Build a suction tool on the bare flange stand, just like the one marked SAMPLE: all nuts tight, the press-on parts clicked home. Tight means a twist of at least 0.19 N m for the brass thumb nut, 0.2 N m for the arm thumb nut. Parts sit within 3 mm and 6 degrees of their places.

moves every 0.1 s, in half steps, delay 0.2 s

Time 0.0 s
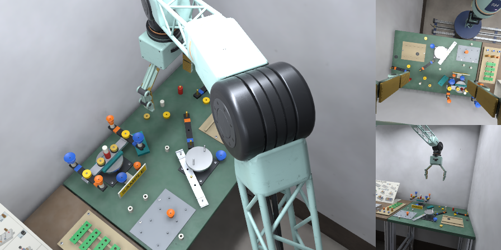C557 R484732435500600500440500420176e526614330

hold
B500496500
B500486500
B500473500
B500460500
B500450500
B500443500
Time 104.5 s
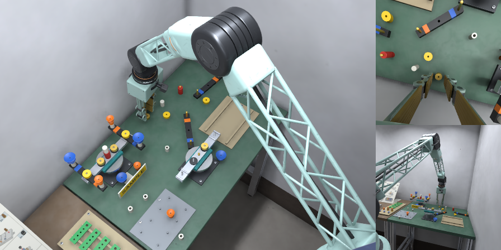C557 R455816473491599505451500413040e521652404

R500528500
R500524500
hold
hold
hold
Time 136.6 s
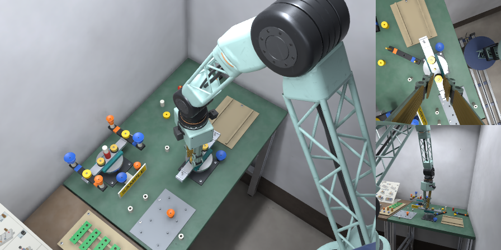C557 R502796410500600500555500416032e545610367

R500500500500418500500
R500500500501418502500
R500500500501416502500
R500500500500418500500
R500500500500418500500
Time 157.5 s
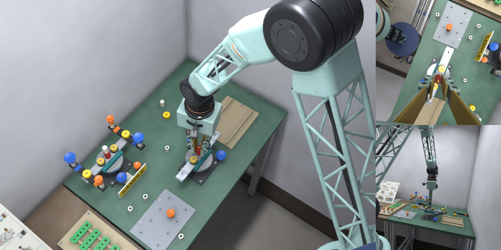C557 R507792417500600499407501537020e550608368

R500512500
R500516500
R500514500
hold
hold
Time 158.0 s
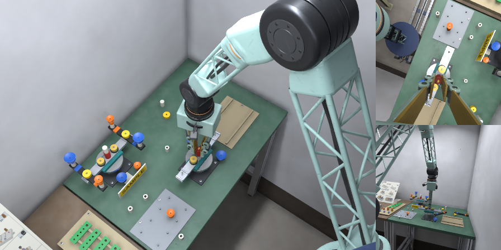C557 R507794417500600500407500537020e549610370

hold
hold
R500506500
R500512500
R500516500
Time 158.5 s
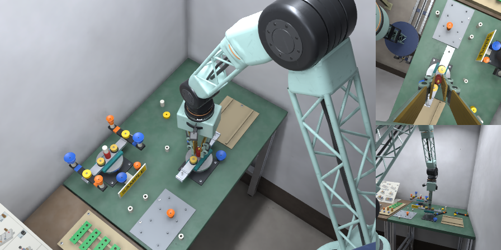C557 R507795417500600500407500537020e549610370

R500522500
R500522500
hold
hold
R500506500
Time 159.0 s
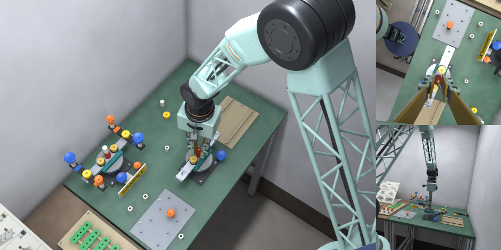C557 R507796417500600500407500537020e548611371

R500498500498500501500
R500496500
hold
hold
R500500500
hold
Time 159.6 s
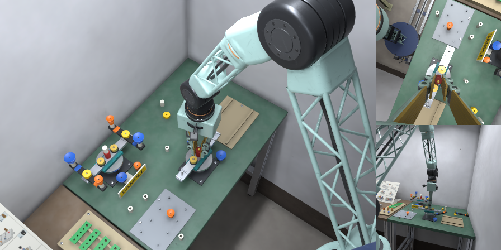C557 R507796417500600499407500537020e549611371

hold
hold
R500500500500500500510
R500500500500500500509
hold
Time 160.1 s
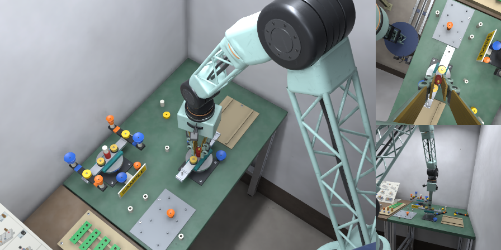C557 R507796417500600499407500537020e549611371

hold
hold
hold
R500492500
R500470500
R496448508500500500503
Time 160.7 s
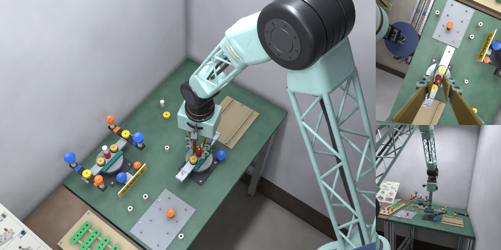C557 R507796417500600499407500537029e549610371

R484434530500498500500
R470442559500494500500
R455468590499484498500
R445492612500474500500
R440506619500466500500
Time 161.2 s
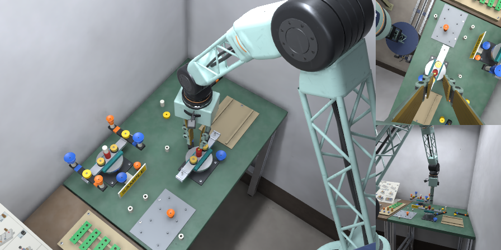C557 R503782425499600499406500534032e552608370

R442504618503462501500
R439502620504460502500
R439504620504460502500
R440502619505460504500
R440504619507462503500
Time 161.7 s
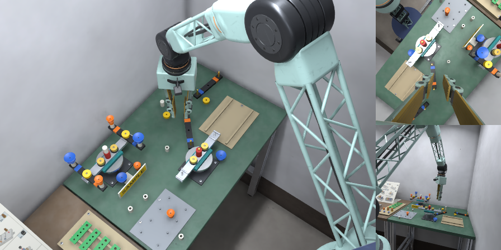C557 R489782452501600498400501506032e544620384

R440504619507466503500
R444520610505476504500
R458556585505488504500
R473592554
R487616523
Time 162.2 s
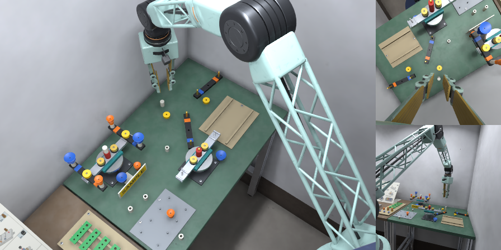C557 R473784485501600498403501474032e533644405

R496616508
R500596500
R500564500
R500534500
R500516500
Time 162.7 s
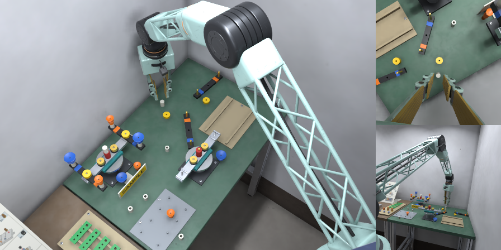C557 R470808489501600499404500474032e528657413

hold
hold
R500516500500498500500
R500532500
R500538500
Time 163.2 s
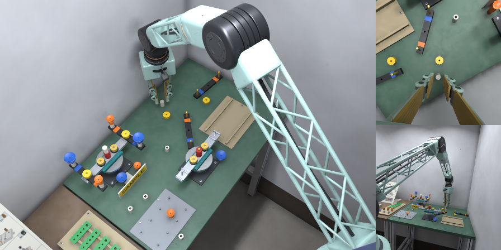C557 R470813489500600500404500474032e527658414

R500526500
R502514499
hold
hold
R500498500500500500476
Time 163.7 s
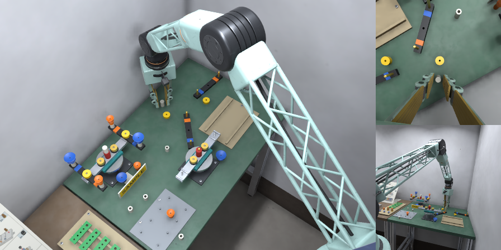C557 R470820489500600500404500473032e526662415

hold
hold
hold
hold
hold
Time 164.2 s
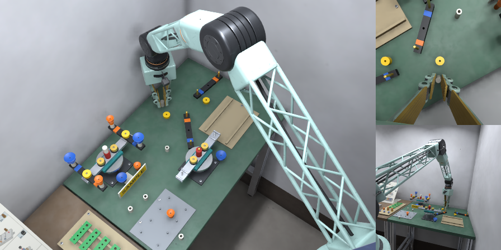C557 R470820489500600500404500473017e526662415

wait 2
R500482500
R500460500
R500428500
R499408498
R505392489499498498500
